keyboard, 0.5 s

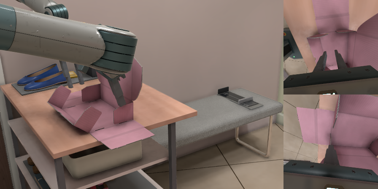R -95 501 1252, 22 94 24, -53 -9 84, 0. L -271 466 1376, 19 97 -14, 83 -9 55, 35. Base. Camera 1331, -2 36 93, 100 5 0

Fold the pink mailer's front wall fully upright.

L> a57 f9 w24 i6 j3 x12
